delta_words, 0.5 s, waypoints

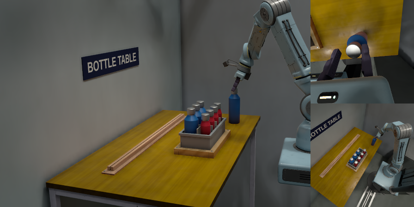R 384 336 1826, -38 91 14, 33 0 94, 47. Base. Camera 515, -1 22 98, 100 4 0

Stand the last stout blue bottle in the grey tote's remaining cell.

R left 1 down 16 near 4 tipaway 0 B500501500
